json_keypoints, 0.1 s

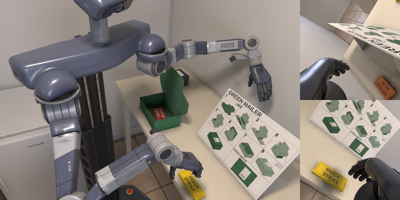R 400 42 151, 0 -1 -100, 42 91 -1, 72, tips 15 3 124, 21 90 126, 4 90 126, -13 91 121, -27 91 109. L 428 605 256, 10 21 -97, -78 62 6, 96, tips 15 12 123, 21 -106 124, 4 -106 125, -13 -107 121, -28 -101 104. Base. Camera 656 -449 881, -53 61 -59, 75 67 2
{"right": {"points": [400.4, 42.4, 270.5, 381.1, -0.2, 150.8, 419.5, 83.4, 150.2], "thumb": [15.2, 3.2, 124.1], "index": [20.7, 90.0, 125.5], "middle": [3.7, 90.4, 125.6], "ring": [-12.6, 90.5, 121.5], "little": [-26.9, 90.6, 108.7]}, "left": {"points": [416.3, 580.2, 372.5, 382.7, 641.7, 259.0, 473.2, 569.3, 252.4], "thumb": [15.0, 12.4, 122.9], "index": [20.9, -105.9, 123.9], "middle": [4.1, -106.2, 125.1], "ring": [-12.6, -106.8, 121.5], "little": [-27.6, -101.1, 104.0]}, "base": [0.0, 0.0, 0.000]}

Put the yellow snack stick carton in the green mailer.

{"right": {"points": [407.2, 91.5, 237.0, 388.7, 49.6, 116.9, 427.2, 133.2, 117.1], "thumb": [15.3, 3.3, 124.2], "index": [20.6, 90.2, 125.5], "middle": [3.7, 90.6, 125.7], "ring": [-12.6, 90.7, 121.5], "little": [-27.2, 92.4, 108.2]}, "left": {"points": [412.5, 596.0, 339.5, 384.5, 655.7, 223.7, 472.5, 580.1, 221.6], "thumb": [15.2, 12.1, 122.6], "middle": [4.2, -106.4, 124.7], "ring": [-12.6, -107.0, 121.4], "little": [-27.6, -104.3, 102.5]}, "base": [-0.1, -0.1, 0.000]}
